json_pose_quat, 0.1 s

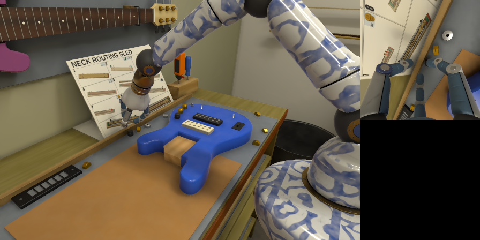R 695 32 76, 47 -7 -88, -87 13 -48, 34, tips 0 -25 147, 22 12 147, -22 12 147. Base. Camera 139 558 459, 49 -75 -45, -83 -56 3
{"arm": {"position": [0.695, 0.032, 0.076], "rotation": [0.161, -0.631, 0.736, -0.188], "gripper": 0.034, "thumb": [0.000, -0.025, 0.147], "index": [0.022, 0.012, 0.147], "middle": [-0.022, 0.012, 0.147]}, "base": [0.000, 0.000, 0.000]}

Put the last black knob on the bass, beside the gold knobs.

{"arm": {"position": [0.699, 0.030, 0.067], "rotation": [0.173, -0.621, 0.738, -0.200], "index": [0.022, 0.013, 0.147], "middle": [-0.022, 0.013, 0.147]}}
